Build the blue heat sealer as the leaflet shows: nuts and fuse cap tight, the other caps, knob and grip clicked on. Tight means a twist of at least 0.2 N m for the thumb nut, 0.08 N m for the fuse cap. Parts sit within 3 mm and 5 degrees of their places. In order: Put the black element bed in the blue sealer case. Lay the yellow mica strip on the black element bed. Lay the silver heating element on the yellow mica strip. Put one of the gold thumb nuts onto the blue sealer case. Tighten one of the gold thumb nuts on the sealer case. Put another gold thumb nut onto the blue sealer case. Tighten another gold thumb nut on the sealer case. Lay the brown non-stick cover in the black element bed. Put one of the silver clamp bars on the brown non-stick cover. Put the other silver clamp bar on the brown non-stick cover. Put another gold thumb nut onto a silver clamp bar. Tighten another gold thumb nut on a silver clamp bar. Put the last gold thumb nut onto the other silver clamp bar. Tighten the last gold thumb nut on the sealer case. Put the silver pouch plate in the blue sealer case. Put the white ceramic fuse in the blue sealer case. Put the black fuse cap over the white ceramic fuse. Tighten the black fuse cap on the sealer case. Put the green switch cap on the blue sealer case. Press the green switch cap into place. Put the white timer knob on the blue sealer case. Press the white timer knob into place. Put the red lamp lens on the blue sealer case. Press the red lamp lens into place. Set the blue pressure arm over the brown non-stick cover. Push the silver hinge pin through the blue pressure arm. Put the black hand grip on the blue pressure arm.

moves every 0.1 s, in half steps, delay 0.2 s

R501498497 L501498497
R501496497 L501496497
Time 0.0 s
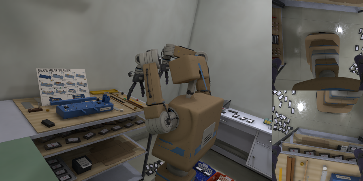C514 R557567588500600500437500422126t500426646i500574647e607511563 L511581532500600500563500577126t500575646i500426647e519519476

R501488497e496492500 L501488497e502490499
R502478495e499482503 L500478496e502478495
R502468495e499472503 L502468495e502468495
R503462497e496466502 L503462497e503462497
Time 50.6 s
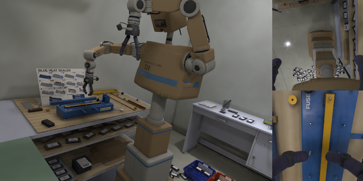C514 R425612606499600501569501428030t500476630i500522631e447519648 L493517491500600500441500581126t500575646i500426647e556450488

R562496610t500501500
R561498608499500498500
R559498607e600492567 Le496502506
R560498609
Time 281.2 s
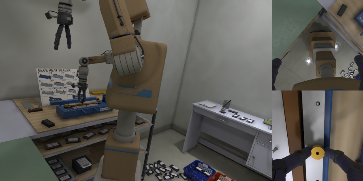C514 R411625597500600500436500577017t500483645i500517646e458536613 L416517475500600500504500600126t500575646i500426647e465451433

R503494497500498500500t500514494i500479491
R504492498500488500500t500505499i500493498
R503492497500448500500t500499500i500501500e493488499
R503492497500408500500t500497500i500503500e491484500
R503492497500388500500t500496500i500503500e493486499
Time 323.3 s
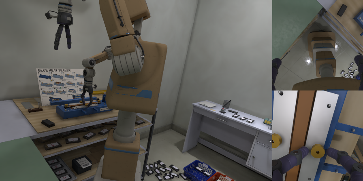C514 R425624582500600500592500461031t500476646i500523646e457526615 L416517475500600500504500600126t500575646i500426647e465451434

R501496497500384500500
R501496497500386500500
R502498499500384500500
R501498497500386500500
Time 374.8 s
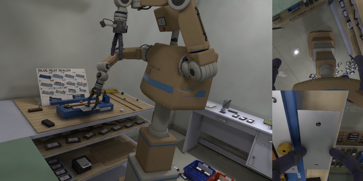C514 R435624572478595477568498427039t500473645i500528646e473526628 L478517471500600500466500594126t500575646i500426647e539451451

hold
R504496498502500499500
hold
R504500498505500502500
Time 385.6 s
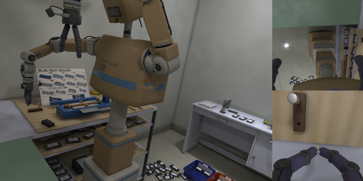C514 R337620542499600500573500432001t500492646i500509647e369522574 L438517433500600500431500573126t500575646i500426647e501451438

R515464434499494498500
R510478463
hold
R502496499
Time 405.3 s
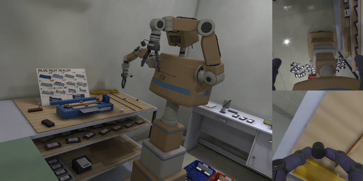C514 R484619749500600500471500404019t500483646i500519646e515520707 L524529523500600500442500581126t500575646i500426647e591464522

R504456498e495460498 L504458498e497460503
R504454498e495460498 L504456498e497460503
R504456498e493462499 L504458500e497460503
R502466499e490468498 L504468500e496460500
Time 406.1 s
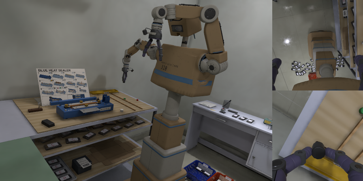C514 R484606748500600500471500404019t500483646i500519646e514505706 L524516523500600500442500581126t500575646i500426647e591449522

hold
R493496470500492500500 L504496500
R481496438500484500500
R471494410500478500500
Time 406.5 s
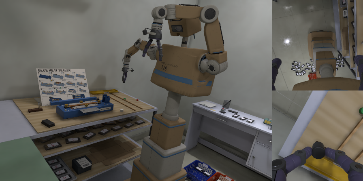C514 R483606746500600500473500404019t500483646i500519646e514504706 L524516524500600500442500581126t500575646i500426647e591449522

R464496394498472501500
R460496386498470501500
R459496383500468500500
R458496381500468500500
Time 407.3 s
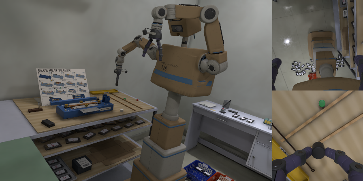C514 R466606700500600500517500401019t500484646i500519646e508499702 L524516523500600500442500581126t500575646i500426647e591449522

R460496384500470500500
R460496384500470500500
R461496388500470500500
R466498399500472500500
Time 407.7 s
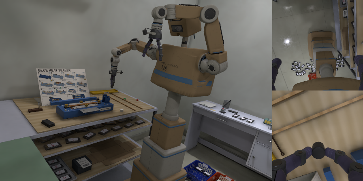C514 R457606675500600500538500408019t500484646i500519646e498509698 L524516523500600500442500581126t500575646i500426647e591449522

R473498416500476500500
R476498421498480501500e452546451
R473500416498478501500e448522442
R470498413501476502500e443506431
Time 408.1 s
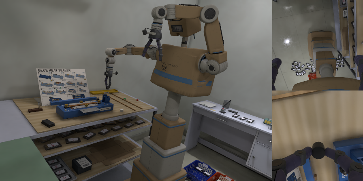C514 R450606655500600499555499416019t500484646i500519646e487523689 L524516523500600500442500581126t500575646i500426647e591449522

R467502407501476502500e444504422
R466510399501474502500e445500411
R469522406501474502500e450496408
R475532430501480502500e467498425
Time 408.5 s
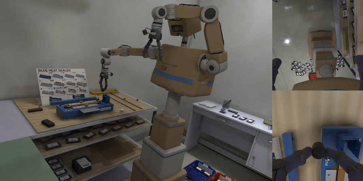C514 R442608636500600500569500428019t500484646i500519646e476523673 L524516523500600500442500581126t500575646i500426647e591449522

R488528464499490503500e483502457
R498514486
R504502498
hold
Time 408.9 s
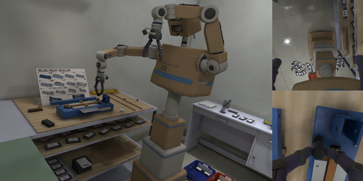C514 R438614625499600500576500435019t500484646i500519646e471523662 L524516523500600500442500581126t500575646i500426647e591449522

hold
R504504498498500501500
R504512500
R505514502496500502500
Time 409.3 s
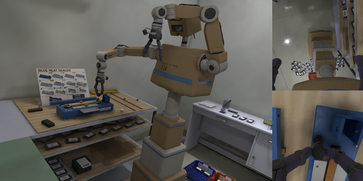C514 R438614625499600499576500435019t500484646i500519646e471524663 L524516523500600500442500581126t500575646i500426647e591449522

R505514502496500502500
R503512501
R503510501498500501500
R504508498
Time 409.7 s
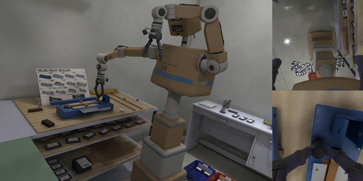C514 R438618626499600497576499435019t500484646i500519646e472525664 L524516524500600500442500581126t500575646i500426647e591449522

R504506500
R504504500
R504500500500500500500
hold
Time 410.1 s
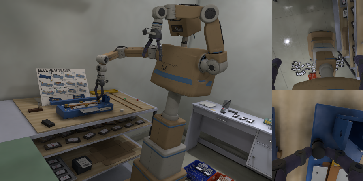C514 R439620626498600497576499435019t500484646i500519646e472526664 L524516523500600500442500581126t500575646i500426647e591449522

hold
hold
R504496498502540499500
R502496499503580497500
R501496497503598497500
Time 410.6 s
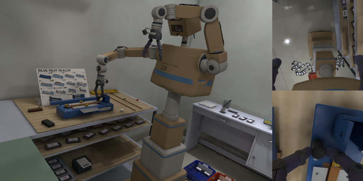C514 R439621626499600497574499433019t500483646i500519646e472527663 L524516523500600500442500581126t500575646i500426647e591449522

R501496497504598498500
R503496497502598499500
R503496497500598500500
R503496497498600501500e498504496
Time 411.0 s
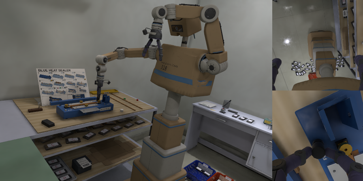C514 R439621626500600500513500401019t500483646i500519646e472529661 L524516523500600500442500581126t500575646i500426647e591449522

R503496497498598501500
R503496497500598500500
R503496497500590500500
R500496496498558501500
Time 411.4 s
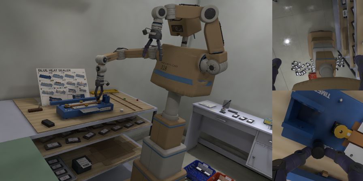C514 R439621626500600500443500418019t500483646i500518646e472531661 L524516524500600500442500581126t500575646i500426647e591449522

R501496497498522501500
hold
hold
Rt500512495i500484494
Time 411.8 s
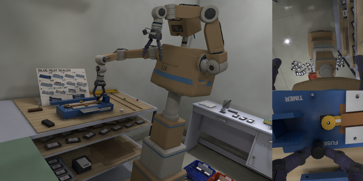C514 R439621626500600500418500442019t500483646i500518646e472531662 L524516523500600500442500581126t500575646i500426647e591449522

R501494497501498502500t500504499i500495499
R499494498501494502500t500499500i500501500
R499496498500484500500t500497500i500503500
R501496497500446500500t500497500i500504500
R502496499500404500500
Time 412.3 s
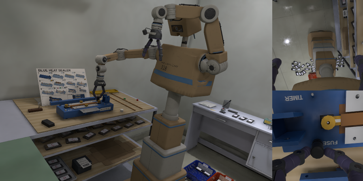C514 R438621625500600500421500438023t500479647i500519646e472531661 L524516523500600500442500581126t500575646i500426647e591449522

R504496500500382500500t500500499i500501500
R504496498498380501500
R504496498501378502500t500499500i500501500e496484495
R503496501501380502500
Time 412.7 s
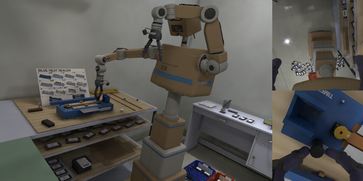C514 R438621625500600500488500401027t500478646i500522646e472530661 L524516523500600500442500581126t500575646i500426647e591449522

R504496500500378500500
R504496500500388500500t500499500
R504496500500428500500
hold
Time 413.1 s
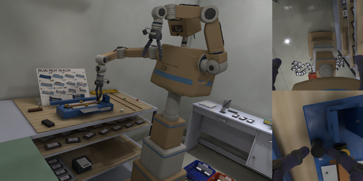C514 R438621625500600500568500427029t500477646i500522646e471527661 L524516523500600500442500581126t500575646i500426647e591449522

hold
R504496498501500502500
hold
R503496501500500500500
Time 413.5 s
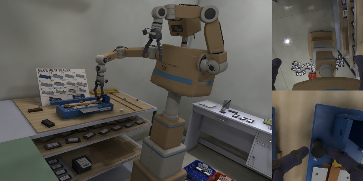C514 R438620625500600500576500435030t500476646i500523646e471527661 L524516523500600500442500581126t500575646i500426647e591449522

R503496501
hold
Rt500505500i500496501
hold
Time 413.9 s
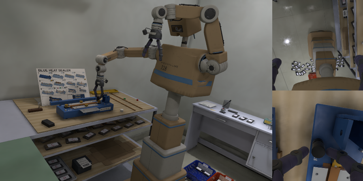C514 R438620625500600500576500435030t500476646i500523646e471527661 L524516523500600500442500581126t500575646i500426647e591449522

R504496498500502500500t500505500i500495500
R504496498500504500500t500505500i500497500
R504498500500506500500t500502499i500497499
R504498500500506500500t500507497i500489496
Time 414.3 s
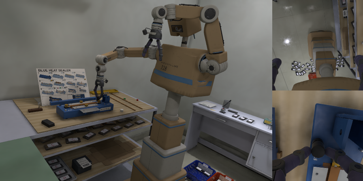C514 R438620625500600500575500434022t500481647i500520647e471527661 L524516523500600500442500581126t500575646i500426647e591449522

R504496498500516500500t500512495i500481492
R504496498500554500500t500516494i500476490
R502496499501594502500t500515494i500478491
R503494501500614500500
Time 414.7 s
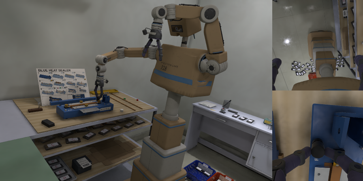C514 R438621625500600500561500421019t500482646i500517646e471527661 L524516523500600500442500581126t500575646i500426647e591449522

R504494498500620500500
R504494498500622500500e500506496
R504494498500620500500
R503494497498618501500
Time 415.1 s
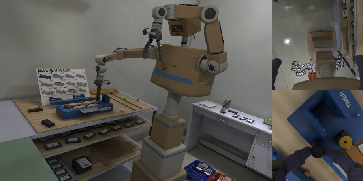C514 R438621626500600500480500402018t500482646i500517646e472530661 L524516523500600500442500581126t500575646i500426647e591449522

R503494497498612501500
R501494497500570500500
R501494497500526500500
hold
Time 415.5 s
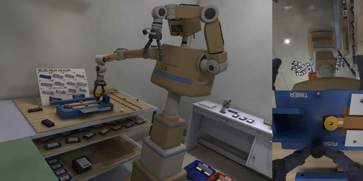C514 R438621626500600500420500441018t500482646i500517646e472532661 L524516524500600500442500581126t500575646i500426647e591449522

hold
Rt500512495i500485494
Rt500504499i500495499
R503494497499494503500t500499500i500501500
R503494497501484502500t500497500i500503500
R504496498500444500500t500497500i500505500
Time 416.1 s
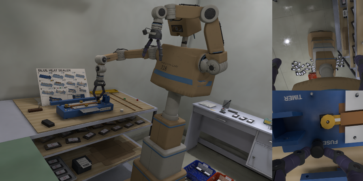C514 R438621626500600500418500442020t500480646i500517646e472532661 L524516523500600500442500581126t500575646i500426647e591449522

R504496498500404500500
R503496501500382500500
R503496503500378500500e496486495
R504496500500378500500
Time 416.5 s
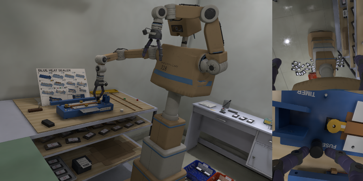C514 R438620625500600500455500411028t500477647i500521647e472530661 L524516523500600500442500581126t500575646i500426647e591449522

R504496500501380502500i500501500
R504498498501378502500
R504496500500386500500
R504496500500428500500
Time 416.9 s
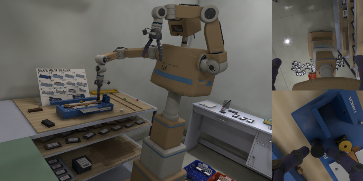C514 R438620625500600500541500409029t500477647i500522647e471528661 L524516523500600500442500581126t500575646i500426647e591449522

R503496501500474500500
hold
hold
hold
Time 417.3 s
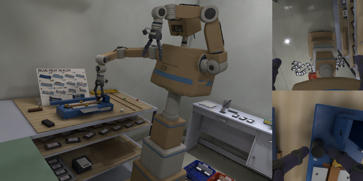C514 R438620626500600499576500435029t500477647i500523647e471527661 L524516523500600500442500581126t500575646i500426647e591449522

hold
hold
R504496500
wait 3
Rt500506500i500495500
hold
R504496500501504502500t500506500i500495500
R503496501501506502500t500504500i500500499
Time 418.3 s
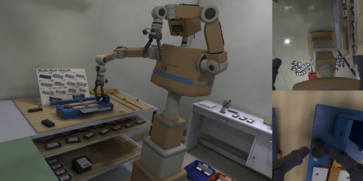C514 R438620626500600500576500435025t500480647i500521647e471527661 L524516523500600500442500581126t500575646i500426647e591449522

R503498501500506500500t500507497i500491497
R504498500500516500500t500512495i500482493e498496495
R504496498500554500500t500515493i500475490
R504496498500594500500
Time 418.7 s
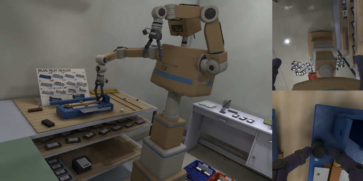C514 R438621626500600500573500431021t500483646i500521647e471527661 L524516523500600500442500581126t500575646i500426647e591449522

R504496498500614500500
R504494498500618500500
R504494498498618501500
R504496498498618501500
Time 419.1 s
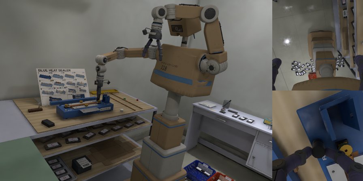C514 R438621626500600500513500401019t500484646i500519646e472529661 L524516523500600500442500581126t500575646i500426647e591449522

R502494499500618500500
R501494497500612500500e499504494
R501494497498572501500
R501494497498526501500
